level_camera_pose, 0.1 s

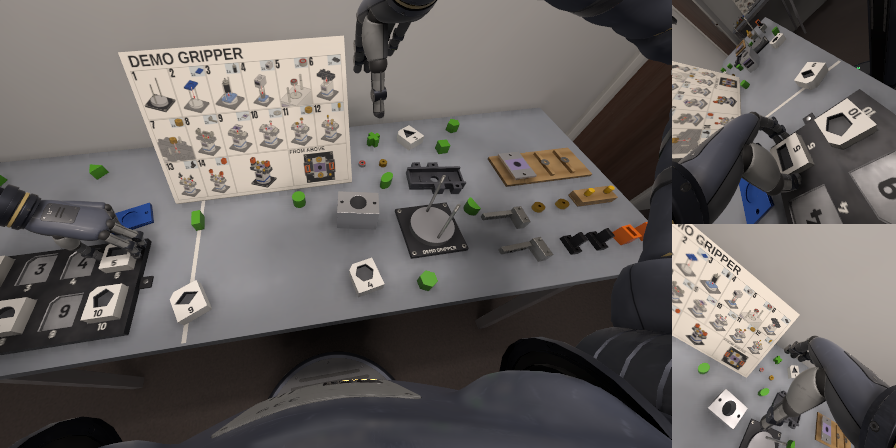R 50 219 388, 0 100 0, -15 0 99, 96, tips 15 -12 123, 21 106 124, 4 106 125, -13 107 122, -28 104 102. L -429 472 241, 0 100 0, -98 0 -17, 54, tips 15 -11 124, 24 -80 125, 7 -81 125, -10 -43 56, -22 -41 51. Base. Camera 505, 0 84 55, 100 0 0
R512555347500600500485500599096t500500500i500500500m500500500r500500500l500500500 L393618310500600500402500483054t500500500i500500500m500500500r500500500l500500500 B500500500

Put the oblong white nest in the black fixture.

L394615310500600500403500477071t500508500i500491500m500491500r500502506l500502505
